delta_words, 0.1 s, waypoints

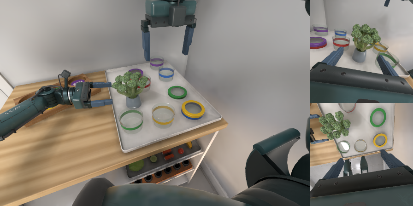R 35 154 376, -1 100 0, 93 1 36, 110. L -185 335 417, 96 11 26, 26 1 -96, 102. Base. Head -21 43. Camera 1263, 0 68 73, 100 0 0

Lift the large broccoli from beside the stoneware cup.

R down 1 L right 67 down 13 away 16 tipaway 0 B500500500
